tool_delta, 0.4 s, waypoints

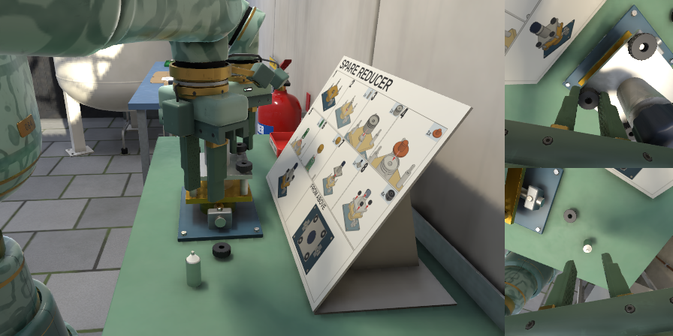R -58 219 469, 0 100 0, 73 0 -69, 35. L -19 249 716, 0 100 -1, -80 0 -60, 26. Base. Camera 1225, 1 38 92, 100 -2 0

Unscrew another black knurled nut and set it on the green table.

R500499500500500500500 L498500499501499387474 B500500500
